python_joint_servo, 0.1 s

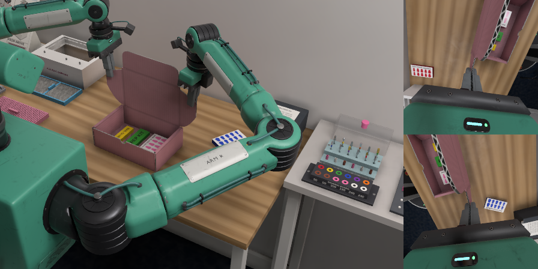R joints 98 36 -82 93 100 -95 -25, 619 -149 182, 2 14 -99, 99 -12 0, 2. L joints 101 35 -87 90 103 -92 -31, 630 142 181, 1 -14 -99, -100 -4 -1, 2. Torso joints 499. Base. Camera -449 -711 993, 71 35 -61, 47 -88 4
right.servo_j([1.711, 0.635, -1.429, 1.621, 1.751, -1.660, -0.436])
right.gripper.move(0.002)
left.servo_j([1.765, 0.610, -1.514, 1.572, 1.797, -1.612, -0.541])
left.gripper.move(0.002)
torso.move(0.499)
base.move(0.000, 0.000, 0.000)

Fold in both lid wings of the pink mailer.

right.servo_j([1.715, 0.644, -1.432, 1.651, 1.742, -1.650, -0.286])
right.gripper.move(0.000)
left.servo_j([1.770, 0.621, -1.517, 1.603, 1.787, -1.600, -0.402])
left.gripper.move(0.000)
